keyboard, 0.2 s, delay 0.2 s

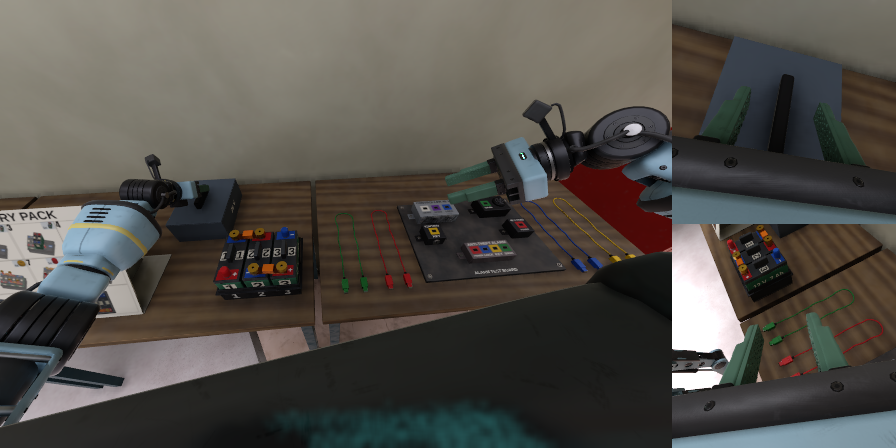R 227 279 334, -80 57 19, 22 -1 98, 44. L -460 472 563, -8 59 80, 99 -1 11, 64. Base. Camera 615, 0 75 66, 100 0 0

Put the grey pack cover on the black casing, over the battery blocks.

L> d1 f15 w3 x30
